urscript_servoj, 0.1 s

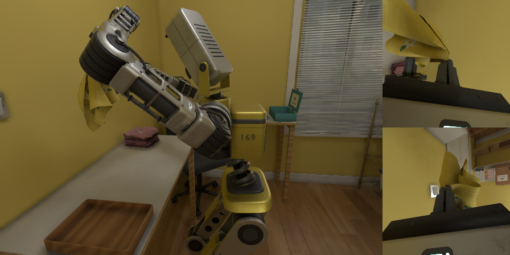R joints 105 49 -74 113 97 -50 5, 467 -41 1190, 49 74 -47, -87 48 -14, 2. L joints 134 23 -80 92 87 -83 -20, 467 15 1317, 78 -24 -58, 61 5 79, 2. Torso joints 367. Base. Camera 16 755 1302, 14 -95 -29, -99 -14 -4
servoj([1.8269, 0.8618, -1.2917, 1.9648, 1.6896, -0.8705, 0.0921]) # right
rq_move(250) # right
servoj([2.3370, 0.4063, -1.4027, 1.6012, 1.5169, -1.4533, -0.3462]) # left
rq_move(251) # left
set_torso([0.367])
set_base([0.000, 0.000, 0.0000])

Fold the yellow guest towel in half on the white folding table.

servoj([1.8654, 0.8882, -1.3033, 1.9564, 1.7462, -0.9374, -0.0003]) # right
rq_move(243) # right
servoj([2.3138, 0.4232, -1.3868, 1.6052, 1.5585, -1.4588, -0.2963]) # left
rq_move(255) # left
set_torso([0.369])
set_base([0.000, 0.000, -0.0002])
